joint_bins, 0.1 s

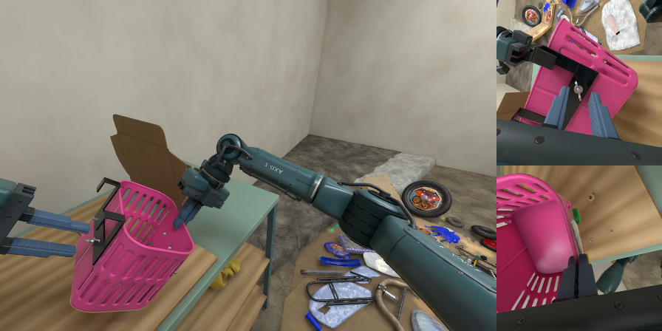R joints 76 8 -67 66 -73 81 -152, 484 98 162, -30 63 -72, 31 -65 -70, 2. L joints 91 88 -77 126 119 -61 -106, 383 237 244, 31 -63 -71, -50 53 -69, 28. Torso joints 379. Base. Camera 120 -12 504, 87 -12 -48, -13 -99 0

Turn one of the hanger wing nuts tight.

128 128 128 128 128 128 128 0 129 131 131 124 129 117 148 99 128 128 128 128
